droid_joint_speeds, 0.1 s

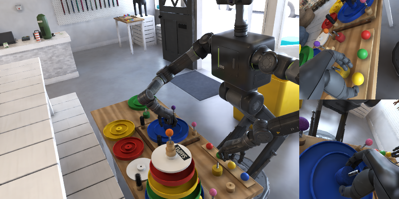R joints 54 26 -61 79 91 -99 -101, 401 -110 65, 0 0 -100, -84 54 0, 48, tips 15 15 125, 23 78 125, 6 79 126, -10 40 66, -22 39 60. L joints 20 88 -60 127 68 -22 -11, 282 288 61, 0 0 -100, -62 78 0, 47, tips 15 -16 124, 24 -77 126, 6 -78 125, -10 -40 66, -22 -39 60. Torso joints 287. Base. Camera 890 880 845, -33 -81 -48, -90 42 -10

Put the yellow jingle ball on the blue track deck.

[0.31, -0.06, -0.52, -0.18, 0.21, -0.01, -0.53, 0.49, 0.000, 0.000, 0.000, 0.000, 0.000, 0.000, 0.000, 0.000, 0.000, 0.000, 0.000, 0.000, 0.000, 0.000, 0.000, 0.00, -0.02, 0.00, -0.01, -0.03, -0.01, 0.02, 0.51, 0.000, 0.000, 0.000, 0.000, 0.000, 0.000, 0.000, 0.000, 0.000, 0.000, 0.000, 0.000, 0.000, 0.000, 0.000, 0.006, 0.000, 0.000, 0.00]
